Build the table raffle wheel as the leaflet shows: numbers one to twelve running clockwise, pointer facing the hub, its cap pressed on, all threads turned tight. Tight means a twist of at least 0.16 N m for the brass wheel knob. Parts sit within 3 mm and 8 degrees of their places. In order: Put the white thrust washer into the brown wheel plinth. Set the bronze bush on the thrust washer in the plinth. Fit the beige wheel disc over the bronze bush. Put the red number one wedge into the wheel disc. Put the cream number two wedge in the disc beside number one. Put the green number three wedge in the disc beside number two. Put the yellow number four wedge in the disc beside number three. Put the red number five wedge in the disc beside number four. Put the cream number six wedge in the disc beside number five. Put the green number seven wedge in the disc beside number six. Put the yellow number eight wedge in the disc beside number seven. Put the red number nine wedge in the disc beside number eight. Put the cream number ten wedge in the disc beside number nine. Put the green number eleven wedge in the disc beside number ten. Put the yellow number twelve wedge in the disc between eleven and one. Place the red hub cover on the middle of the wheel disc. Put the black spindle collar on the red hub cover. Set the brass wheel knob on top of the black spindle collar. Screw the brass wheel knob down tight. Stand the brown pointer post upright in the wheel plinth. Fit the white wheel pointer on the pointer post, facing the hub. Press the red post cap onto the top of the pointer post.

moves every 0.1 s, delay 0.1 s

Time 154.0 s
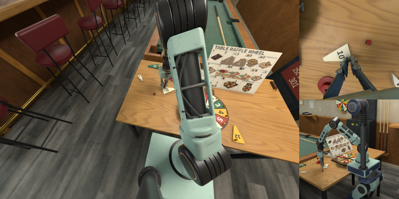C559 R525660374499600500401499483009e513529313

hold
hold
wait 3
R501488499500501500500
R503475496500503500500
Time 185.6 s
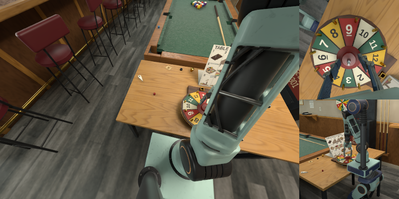C559 R588646321500600500447500585067e538510291

R499474503500498499477
R498467516501494499500
R496467531501490498500
R493474546501489497500
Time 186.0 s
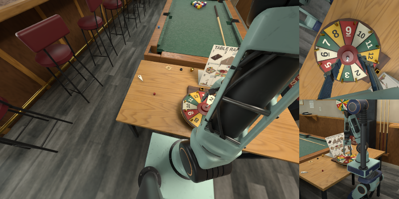C559 R587636324501600501443499582058e536506284

R490485557502488498500
R490496563502488498500
R491503562502488498500e491519537
R490506561503489498500e492522537
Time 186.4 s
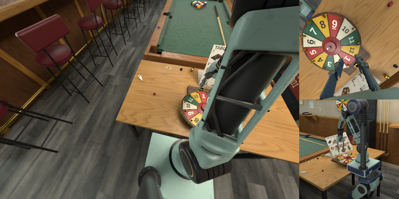C559 R584629347504600504430500571044e532509290

R489509562503489498500
R490511560503489499500
R491513561503489499500
R491515561504490499500
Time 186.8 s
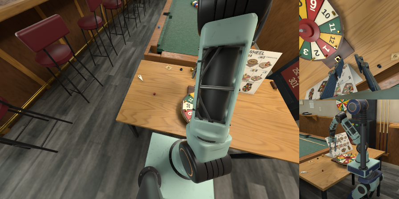C559 R580632374506600507419501558044e530520307

R490516561504490499500
R490517559504489499500
R490518560504489499500
R491520558504489499500
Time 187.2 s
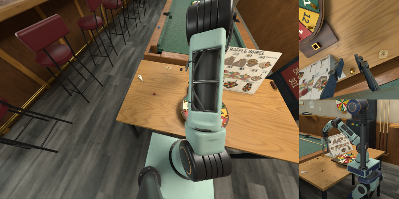C559 R576638400506599511410500545044e533534322

R492520554504489499500e508543526
R493518545504490499500
R494517535504491499500
R498515522504493500500
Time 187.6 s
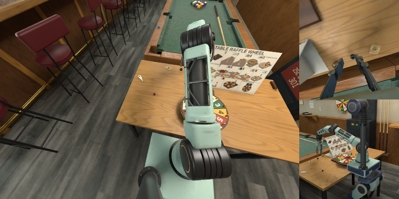C559 R572647423505599515405501530044e537554333

R499512511503495500500
R500506505502497500500
hold
hold
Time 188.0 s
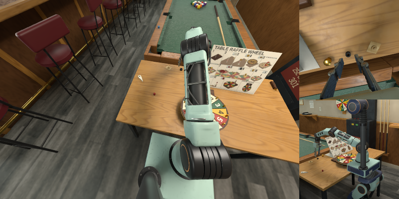C559 R571651429504598519402500522044e539560336

hold
hold
R501509500
R502519500
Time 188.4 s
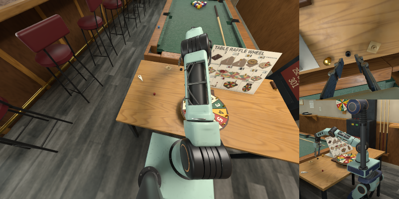C559 R571651429504598519402500522044e539560336

R502524500
R501521500
R501517500
R500511500
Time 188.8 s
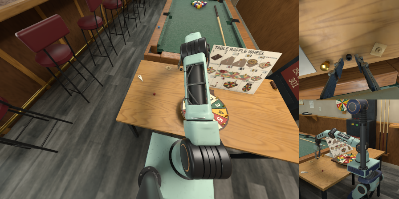C559 R572660429504598519402500522044e540564338

R500505500
hold
hold
R500501500
R500499500500500499490
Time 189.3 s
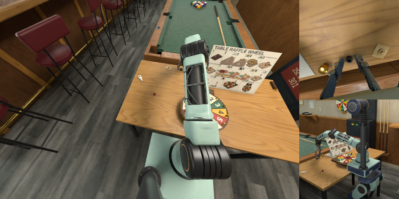C559 R572663429504598520402500522044e541566338

R500499500500500499466
R500499500500500500500
hold
hold
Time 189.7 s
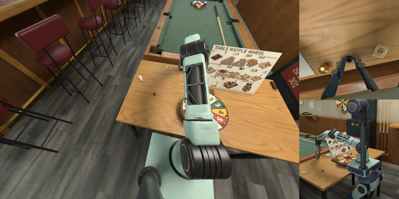C559 R572662429504598520402500522025e540565338

hold
hold
hold
R500488499500499500500
R500475496500497500500
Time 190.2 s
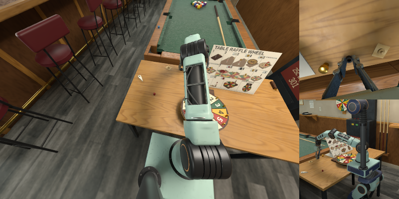C559 R572662429504598520402500522022e540565338

R502464485500494500500
R504461474499492500500
R506462462499490500500
R507468452499490500500e497449469
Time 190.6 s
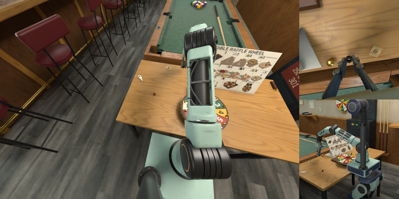C559 R573648423503598521401500514022e539551332

R508473446499489500500e499451464
R509478443499489500500e504456463
R510483442498489500500e507461463
R510485441498490500500e508466462
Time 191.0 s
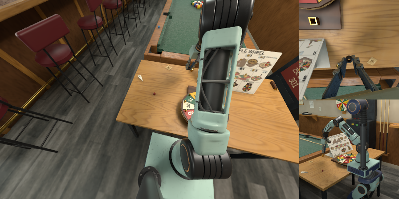C559 R576636400500598522400501497022e539528316

R509487441498490501500e508470461
R509490441498490501500e508474462
R510492441499489500500e507476461
R510493441499489500500
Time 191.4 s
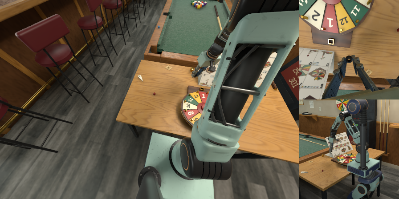C559 R579630374496598521402500481022e542514298

R510495440498489500500
R510497440498489500500
R509498443499489500500
R509500447499490500500
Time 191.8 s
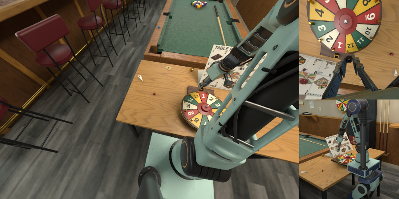C559 R583628348494598520406501465022e545505280

R508502455498490500500
R506505465498491500500
R504507477499493500500
R502508488499495500500
